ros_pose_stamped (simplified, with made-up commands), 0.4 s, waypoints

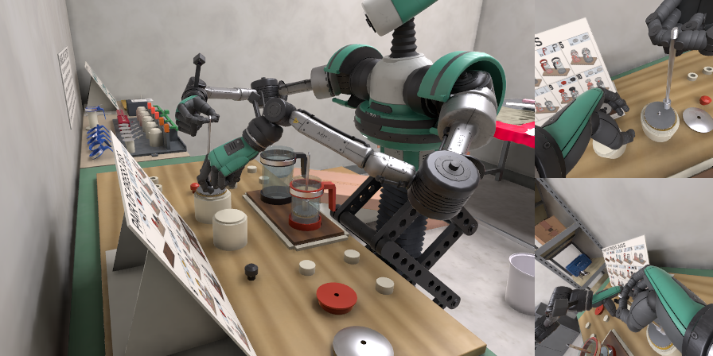R 567 -29 260, -40 87 -29, 91 42 0, 0, tips 18 36 106, 19 52 108, 7 45 63, -10 43 56, -22 42 51. L 568 43 136, 0 -39 -92, -100 0 0, 36, tips 15 -21 124, 24 -72 125, 6 -72 125, -10 -40 66, -21 -39 60. Base. Camera 799 831 466, -38 -85 -36, -92 40 1
right_pose: {position: {x: 0.5672, y: -0.0294, z: 0.2599}, orientation: {x: -0.432, y: -0.677, z: -0.322, w: 0.501}}
right_gripper: {position: 0.0000}
right_thumb: {thumb_x: 0.0178, thumb_y: 0.0365, thumb_z: 0.1064}
right_index: {index_x: 0.0191, index_y: 0.0517, index_z: 0.1083}
right_middle: {middle_x: 0.0067, middle_y: 0.0446, middle_z: 0.0630}
right_ring: {ring_x: -0.0097, ring_y: 0.0431, ring_z: 0.0562}
right_little: {little_x: -0.0218, little_y: 0.0419, little_z: 0.0510}
left_pose: {position: {x: 0.5682, y: 0.0428, z: 0.1355}, orientation: {x: 0.692, y: -0.694, z: 0.139, w: 0.141}}
left_gripper: {position: 0.0357}
left_thumb: {thumb_x: 0.0152, thumb_y: -0.0215, thumb_z: 0.1240}
left_index: {index_x: 0.0237, index_y: -0.0723, index_z: 0.1255}
left_middle: {middle_x: 0.0064, middle_y: -0.0721, middle_z: 0.1250}
left_ring: {ring_x: -0.0098, ring_y: -0.0404, ring_z: 0.0657}
left_little: {little_x: -0.0215, little_y: -0.0391, little_z: 0.0598}
base: {forward: 0.0000, left: 0.0000, turn_left: 0.000}

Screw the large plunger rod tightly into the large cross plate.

right_pose: {position: {x: 0.5667, y: -0.0271, z: 0.2587}, orientation: {x: -0.415, y: -0.657, z: -0.344, w: 0.527}}
right_gripper: {position: 0.0003}
right_thumb: {thumb_x: 0.0194, thumb_y: 0.0439, thumb_z: 0.1030}
right_index: {index_x: 0.0209, index_y: 0.0435, index_z: 0.1031}
right_middle: {middle_x: 0.0066, middle_y: 0.0446, middle_z: 0.0636}
right_ring: {ring_x: -0.0098, ring_y: 0.0432, ring_z: 0.0565}
right_little: {little_x: -0.0214, little_y: 0.0418, little_z: 0.0514}
left_pose: {position: {x: 0.5689, y: -0.0082, z: 0.1308}, orientation: {x: 0.692, y: -0.694, z: 0.139, w: 0.141}}
left_gripper: {position: 0.0353}
left_thumb: {thumb_x: 0.0153, thumb_y: -0.0214, thumb_z: 0.1239}
left_ring: {ring_x: -0.0098, ring_y: -0.0399, ring_z: 0.0649}
left_little: {little_x: -0.0213, little_y: -0.0391, little_z: 0.0598}
base: {forward: 0.0000, left: 0.0001, turn_left: 0.000}
